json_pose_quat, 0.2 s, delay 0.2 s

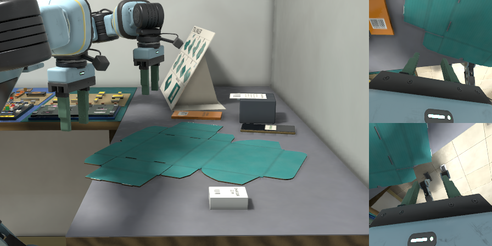R 351 -68 122, 0 -1 -100, -21 -98 1, 59. L 438 322 124, 0 1 -100, -22 -98 -1, 55. Base. Camera 720 -1031 383, -13 96 -26, 99 13 0
{"right": {"position": [0.351, -0.068, 0.122], "rotation": [0.005, 0.994, -0.107, -0.001], "gripper": 0.059}, "left": {"position": [0.438, 0.322, 0.124], "rotation": [0.004, -0.994, 0.110, 0.000], "gripper": 0.055}, "base": [0.000, 0.000, 0.000]}

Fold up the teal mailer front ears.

{"left": {"position": [0.437, 0.321, 0.124]}, "base": [0.002, 0.048, -0.044]}
